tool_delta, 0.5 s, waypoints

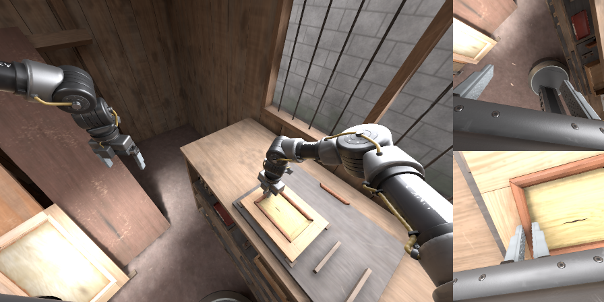R 189 701 424, 0 100 0, 58 0 -81, 13. L -356 457 394, 0 100 0, 100 0 -8, 110. Base. Camera 758, 0 70 71, 100 0 0

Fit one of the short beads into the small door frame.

R500499505512500500510 B500500500
